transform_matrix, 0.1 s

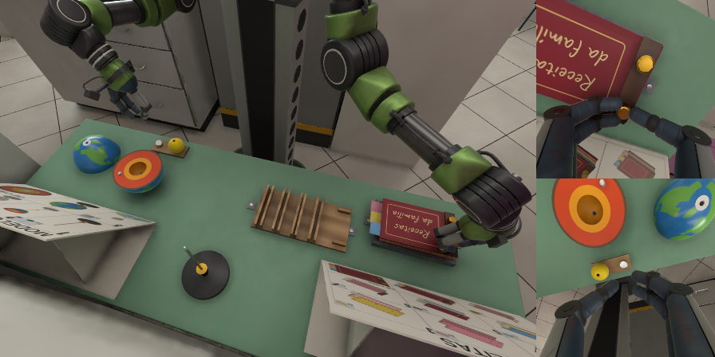R 354 -141 146, 0 0 -100, 0 -100 0, 17, tips 0 -18 145, 12 16 146, -12 16 146. L 307 691 47, 0 -1 -100, -44 90 -1, 9, tips 0 13 129, 12 -13 130, -12 -13 131. Base. Camera 684 419 653, -49 -26 -83, -45 89 -1
right matrix: 1.000 0.000 -0.003 0.354 0.000 -1.000 -0.001 -0.141 -0.003 0.001 -1.000 0.146; gripper: 0.017; thumb: 0.000 -0.018 0.145; index: 0.012 0.016 0.146; middle: -0.012 0.016 0.146
left matrix: -0.897 -0.442 -0.001 0.307 -0.442 0.897 -0.014 0.691 0.007 -0.012 -1.000 0.047; gripper: 0.009; thumb: 0.000 0.013 0.129; index: 0.012 -0.013 0.130; middle: -0.012 -0.013 0.131
base: 0.000 0.000 0.000

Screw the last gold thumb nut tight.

right index: 0.012 0.017 0.146; middle: -0.012 0.017 0.147
left matrix: -0.999 0.048 -0.002 0.309 0.048 0.999 -0.003 0.691 0.001 -0.003 -1.000 0.047; gripper: 0.000; thumb: 0.000 0.008 0.126; index: 0.012 -0.009 0.128; middle: -0.012 -0.008 0.128
